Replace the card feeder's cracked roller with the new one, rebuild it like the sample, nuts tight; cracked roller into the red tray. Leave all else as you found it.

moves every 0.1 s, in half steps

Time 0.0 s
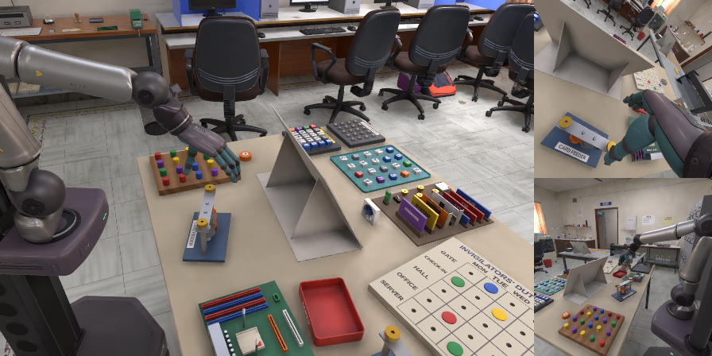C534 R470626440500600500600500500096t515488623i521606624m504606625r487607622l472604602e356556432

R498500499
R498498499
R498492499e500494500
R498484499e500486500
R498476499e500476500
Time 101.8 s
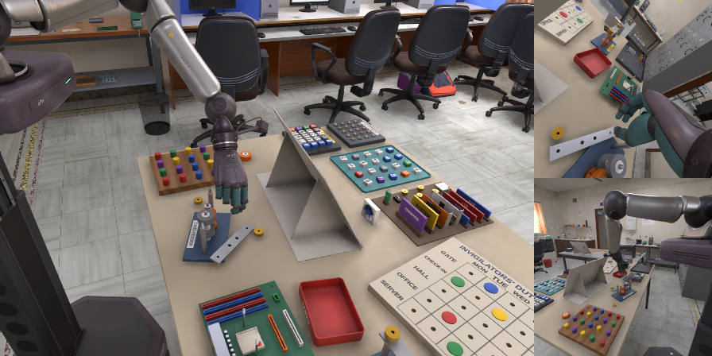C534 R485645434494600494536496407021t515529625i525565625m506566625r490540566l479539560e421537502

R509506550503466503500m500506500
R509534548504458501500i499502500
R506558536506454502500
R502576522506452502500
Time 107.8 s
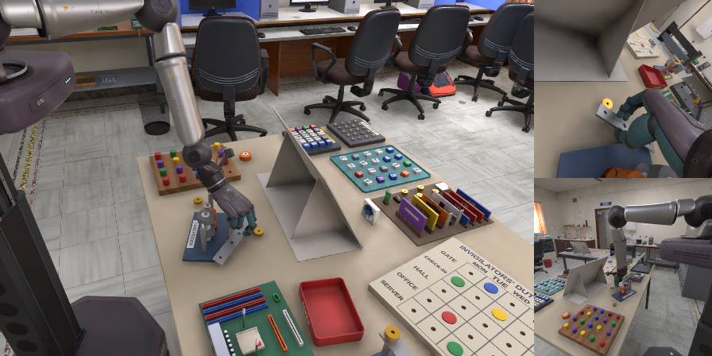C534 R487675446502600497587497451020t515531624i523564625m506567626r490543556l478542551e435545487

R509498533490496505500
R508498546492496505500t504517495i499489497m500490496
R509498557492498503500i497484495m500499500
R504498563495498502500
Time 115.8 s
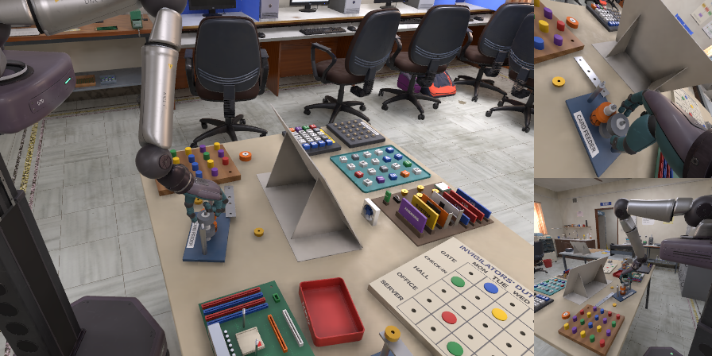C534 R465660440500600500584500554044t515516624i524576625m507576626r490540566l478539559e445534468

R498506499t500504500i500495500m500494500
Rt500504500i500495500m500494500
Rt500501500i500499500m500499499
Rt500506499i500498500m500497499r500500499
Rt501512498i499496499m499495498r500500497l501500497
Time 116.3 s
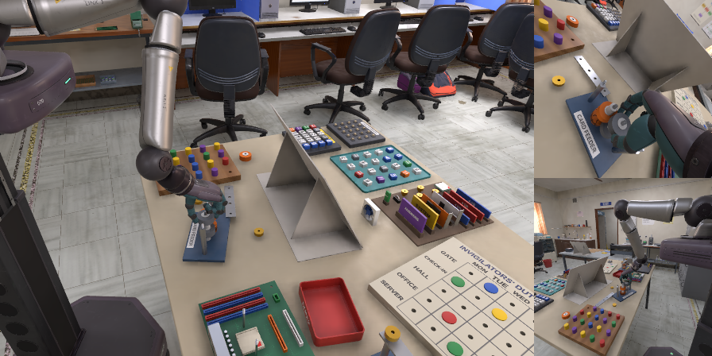C534 R465661441500600500584500554038t515519624i524572626m507572626r490540565l478539559e446535468

Rt501515497i499494499m499492498
R499498497r500500497
R499490497t501514497i499492498m500491497r500500497l501500498
R499480497l501500498
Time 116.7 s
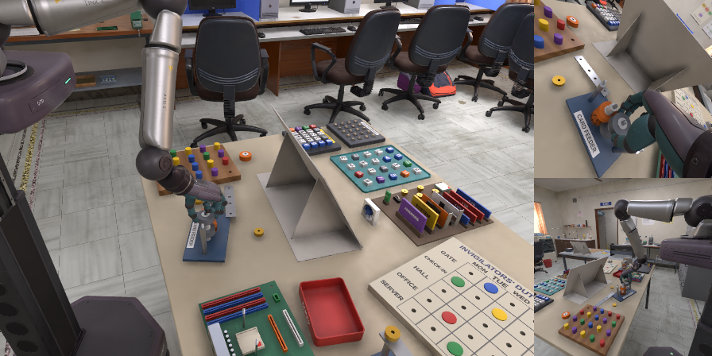C534 R465660441500600500584500555036t516520624i523572625m506571625r490540561l479540556e446535468

R499462497r500500497l500500498
R498446499l500500498e489452511
R499448497t500514497r500501497l500500498e489458507
R497460497e491466507
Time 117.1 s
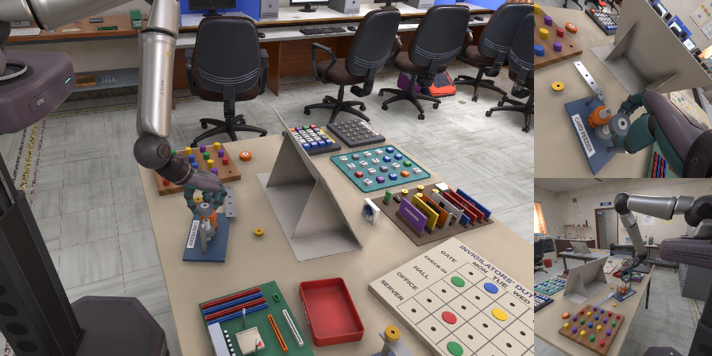C534 R465653441500600500584500554036t516520624i523571625m506571625r490540558l479540553e444528469

R499478497i500493499m500492498r500501498l500501498
hold
hold
Rr499501499l500501499
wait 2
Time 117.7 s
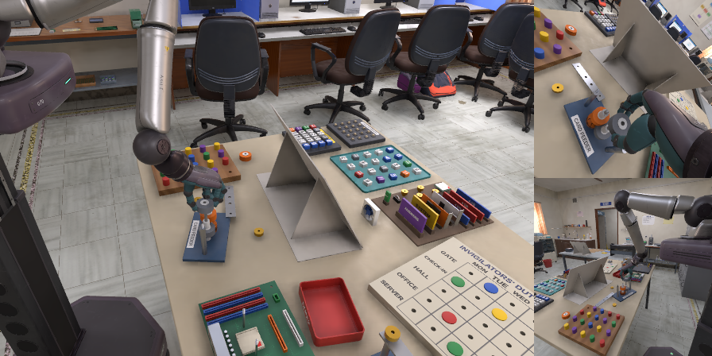C534 R465651440500600500584500555036t515520624i524571625m506571625r490541556l478541551e444526470

R509490493500494500500r500502499
R526482486500490500500
R554482476500482500500
R576490469502476501500
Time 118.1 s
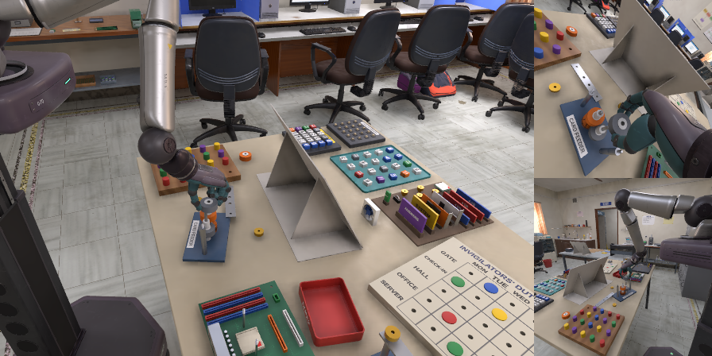C534 R469649439500600500581500559036t515520624i524571625m506571625r490543556l478541551e444524468

R591504464502472501500e521528461
R591518462500472500500e523542455
R579542468501472498500e524568458
R564564473501472498500e523580451
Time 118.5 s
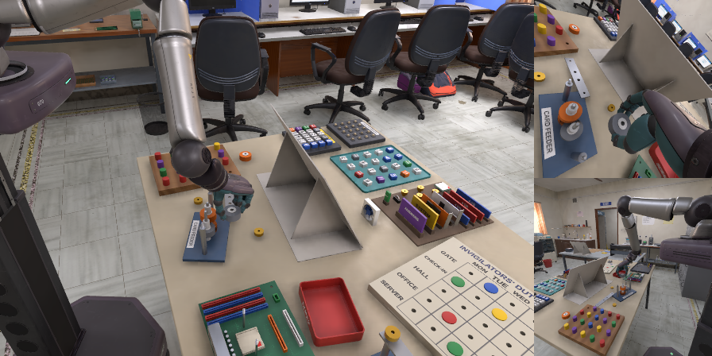C534 R485652433500600500570500571036t515520624i524571625m506571625r490543556l478541551e448531460

R544584480501472498500e520596454
R530596488501472498500
R517598494501476498500
R508598497500482500500
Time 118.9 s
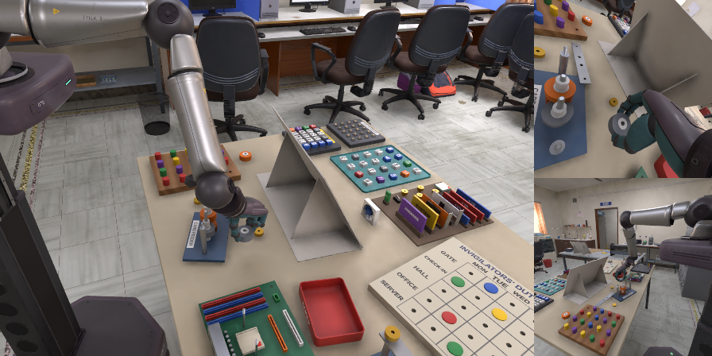C534 R492667431500600501557499582036t515520624i524571625m506571625r490543556l478541551e451547452

R501582496500488500500
R499562497
R498538499
R498522499
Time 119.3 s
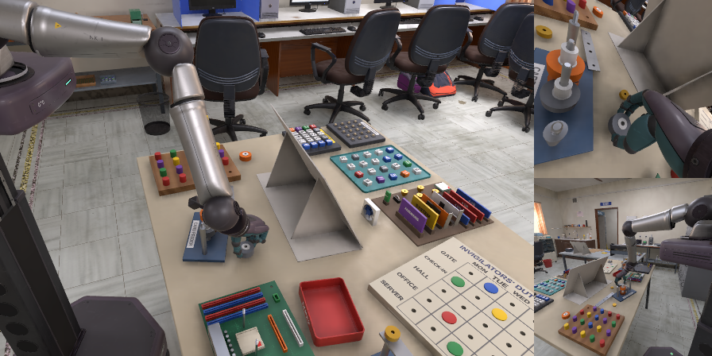C534 R492679430500600501553500585036t515520624i524571625m506571625r490543556l478541551e450558448

hold
hold
hold
Rt501511498i499495499m500494498
Rt500504500i500498500m500498500
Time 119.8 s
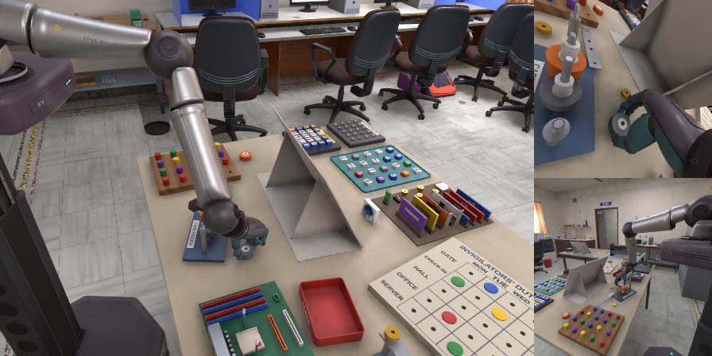C534 R492681430500600501553499585036t515520624i524571625m506571625r490543556l478541551e450559448

Rt500499500i500501500m500501500
R498496499t500497500i500503500m500503500
R498488499t500495500i500505500m500505500
R498478499t500487500i500514500m500515500r500498504l500500503
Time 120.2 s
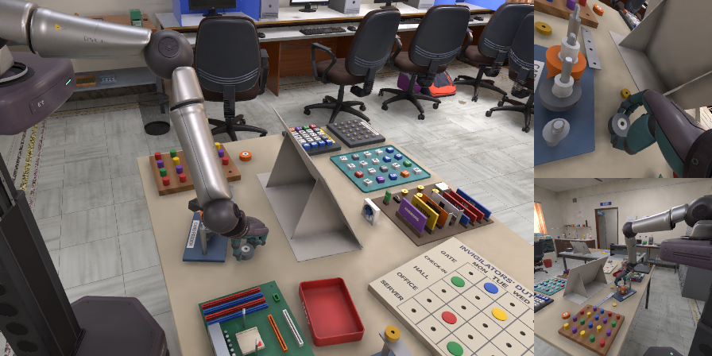C534 R492680430500600501553499585042t515516624i524574625m506574626r490543556l478541551e450559448

R498470499t500491500m500513500l500499503
R498466499498502499500r500498507l501498506
R496446500r500500504l501499503
R495422502500504500500r500500502l500500503
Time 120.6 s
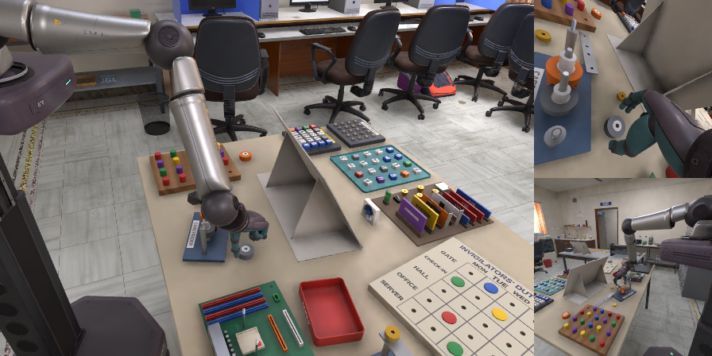C534 R492675430500600500554500584064t515507624i524586625m506587626r490541562l478540556e451554450

R487400506500506500500i499500500r500500502l500500502e499416536
R480390514500508500500e491406546
R464394523500510500500r500500502e485404552
R449406534500510500500r500500502l501500501e478404552
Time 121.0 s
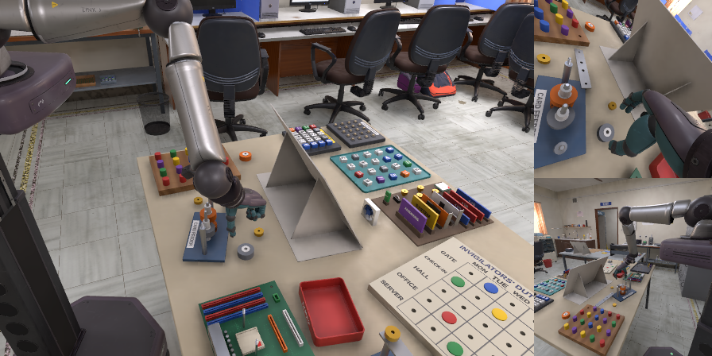C534 R489657432501600500557500582064t515507624i523586625m506587626r490541564l478540558e450538457

R428432548502512501500e474424558
R416458558502510501500e470440561
R408480563502510501500l500499501
R408498563500510500500
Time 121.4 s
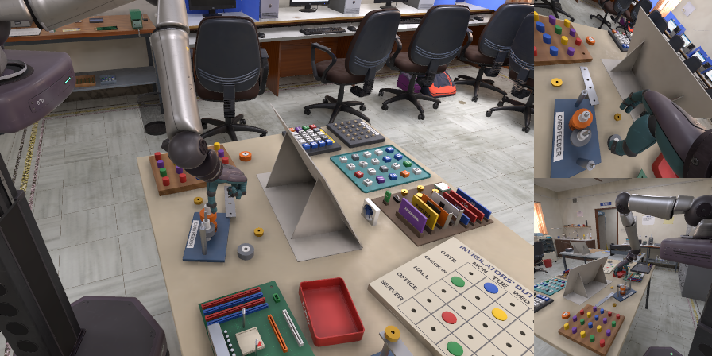C534 R476648442501600500563499578064t515507624i523586625m506587626r490541566l479539559e445526467

R421518551499510502500
R443532536499508502500
R467536520
R485526507
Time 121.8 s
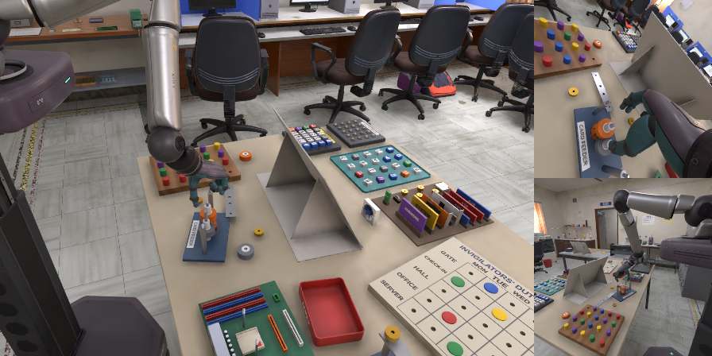C534 R466652449500600500566500575064t515507624i523586625m506587626r490541566l478539560e443527472

hold
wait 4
R499500497
hold
hold
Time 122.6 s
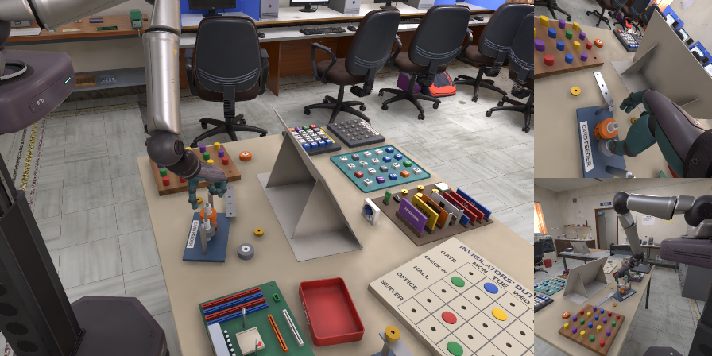C534 R465654450500600500566500575064t515507624i523586625m506587626r490541566l478539560e443528472

hold
R498516499t500506500i500495500m500495500
R498534499501502498500
R499554497i500495500m500495500e508556495
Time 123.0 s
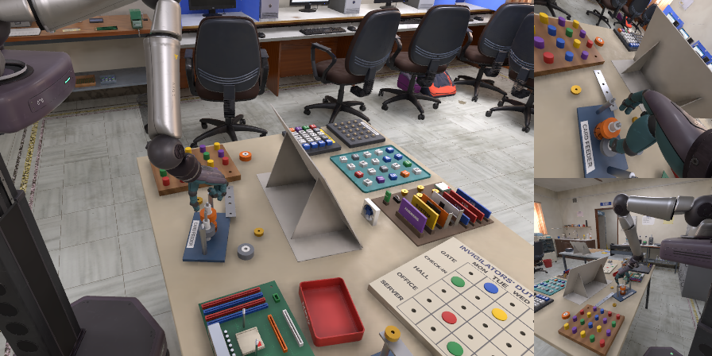C534 R465657450500600500567500574055t515512624i523582625m506583626r490541566l478539560e443530472

R499562497t500504500i500495500m500495500
R499552497500500500500t500504500i500495500m500495500
R499534497t500504500i500495500m500494500
R498518499t500504500i500495500m500494500
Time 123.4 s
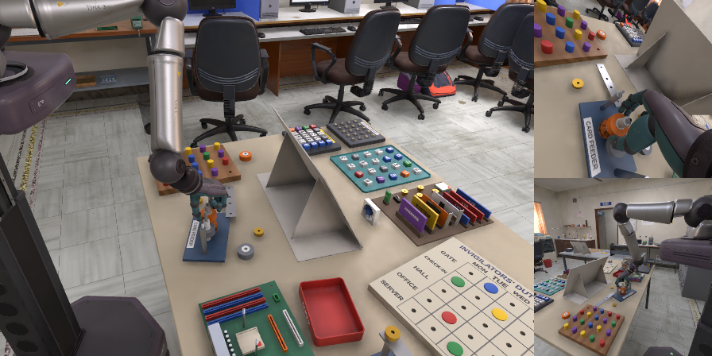C534 R465666449500600500567500574045t515516624i523576625m506576626r490541566l478539560e445539471

Rt500504500i500495500m500494500
Rt500504500i500495500m500494500
Rt500499500i500495500m500494500
R499498497t500501500i500499500m500499499
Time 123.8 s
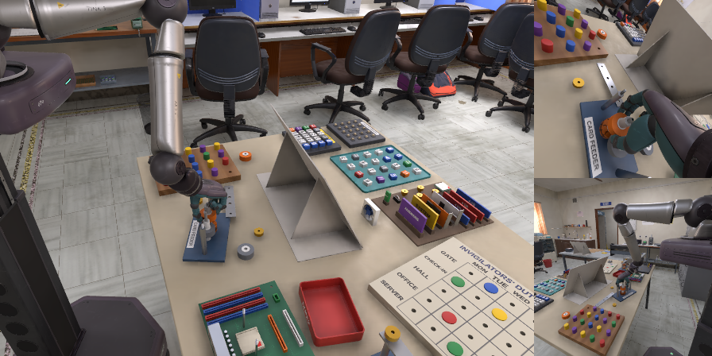C534 R465666450500600500567500574039t515516624i524571626m506571626r490541566l478539560e445540471

Rt500508499i500498499m500498498r500500499l500501499
Rt501514498i500497499m500496498r500500497l501500497
Rt501516497i499494499m500493498l501501497
R498490499r500500497
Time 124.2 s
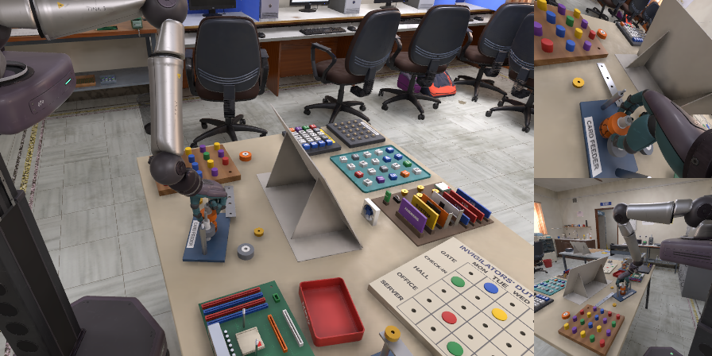C534 R465666449500600500567500574037t515520624i524572625m506572625r490541563l479539557e445540471

R498480499i499492499m500491498r500500497l501501497
R498462499
R496446499r500500497l500500498
R496436499m499493498r500501497l500500498e489444513
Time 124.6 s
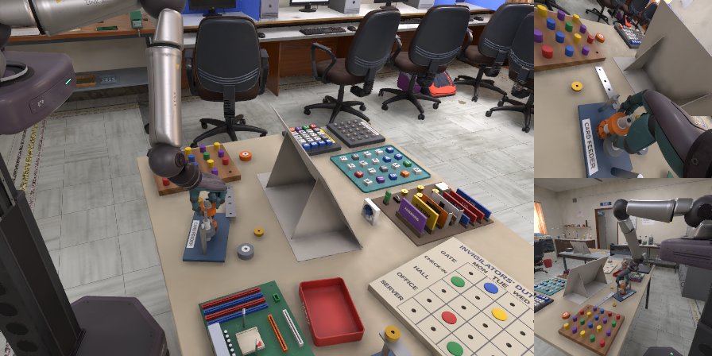C534 R465660450500600500567500574036t515519624i524571626m507571625r490541560l479540554e444535471

R497434497e487444512
R499446497r500501497l500501498
R499460497
hold
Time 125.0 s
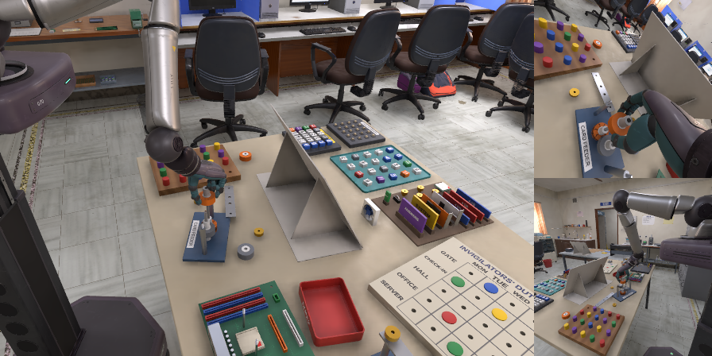C534 R465651450500600500567500574036t515519624i524571626m506571625r490542557l478541552e442527473

Rr499501499l500501499
hold
R498498499
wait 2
R498482493500504500500
R500468483500510500500
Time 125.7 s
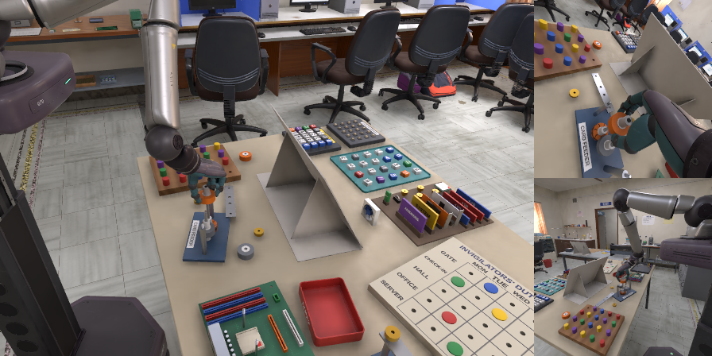C534 R465650450500600500567500574036t515519624i524571626m506571625r490542556l478542551e442525473

R503460452500520500500
R506468423502526501500
R511480393502530501500e526500443
R514494379502532501500
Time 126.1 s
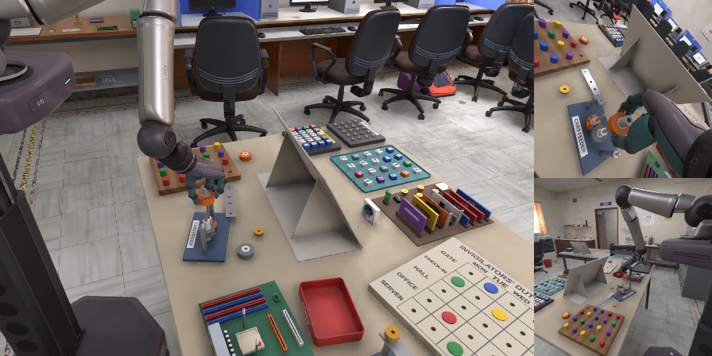C534 R466645439500600501577500564036t515519624i524571626m506571625r490542556l478542551e444521467

R513510375500532500500
R513526376500532500500
R511552391500532500500
R509578407502532501500e527580429
